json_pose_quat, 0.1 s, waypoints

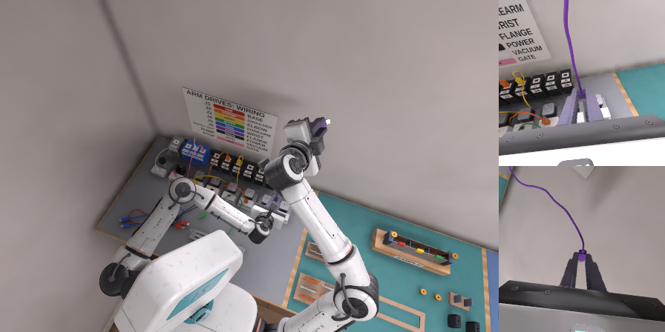R 572 -162 690, 91 -18 -38, 42 52 74, 17. L 558 -101 174, 82 -5 -57, -6 -100 0, 17. Base. Camera 54 -135 1274, 48 16 -86, 35 -93 3
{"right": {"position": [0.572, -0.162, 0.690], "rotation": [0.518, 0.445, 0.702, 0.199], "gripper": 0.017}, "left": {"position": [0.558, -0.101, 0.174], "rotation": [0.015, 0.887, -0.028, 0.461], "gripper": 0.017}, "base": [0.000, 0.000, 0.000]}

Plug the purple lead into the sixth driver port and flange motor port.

{"right": {"position": [0.577, -0.174, 0.678], "rotation": [0.480, 0.482, 0.702, 0.211], "gripper": 0.000}, "left": {"position": [0.567, -0.098, 0.172], "rotation": [0.013, 0.886, -0.028, 0.462], "gripper": 0.000}}
